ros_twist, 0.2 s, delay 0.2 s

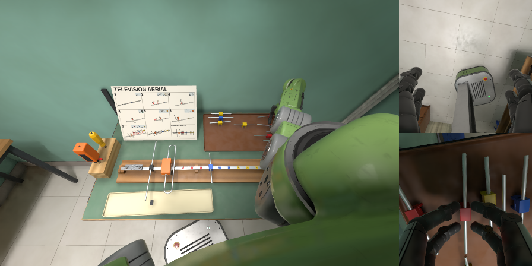R 425 -664 40, -6 4 -100, -84 53 7, 15, tips 19 -15 147, 18 16 147, -18 16 146, -18 -16 147. L 20 539 135, 0 0 -100, 96 -28 0, 126, tips 18 74 147, 18 -74 147, -18 -74 147, -18 74 147. Base. Head -25 55. Camera 97 -32 761, 52 -24 -82, -42 -91 0

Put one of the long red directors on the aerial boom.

right_twist: {linear: {x: 0.000, y: 0.000, z: 0.000}, angular: {x: 0.00, y: 0.00, z: 0.00}}
right_gripper: {position: 0.014}
right_thumb: {thumb_x: 0.000, thumb_y: 0.000, thumb_z: 0.000}
right_index: {index_x: 0.000, index_y: 0.000, index_z: 0.000}
right_middle: {middle_x: 0.000, middle_y: 0.000, middle_z: 0.000}
right_ring: {ring_x: 0.000, ring_y: 0.000, ring_z: 0.000}
left_twist: {linear: {x: 0.000, y: 0.000, z: 0.000}, angular: {x: 0.00, y: 0.00, z: 0.00}}
left_gripper: {position: 0.126}
left_thumb: {thumb_x: 0.000, thumb_y: 0.000, thumb_z: 0.000}
left_index: {index_x: 0.000, index_y: 0.000, index_z: 0.000}
left_middle: {middle_x: 0.000, middle_y: 0.000, middle_z: 0.000}
left_ring: {ring_x: 0.000, ring_y: 0.000, ring_z: 0.000}
cmd_vel: {linear: {x: 0.000, y: 0.000}, angular: {z: 0.00}}
head: {pan: 0.00, tilt: 0.00}
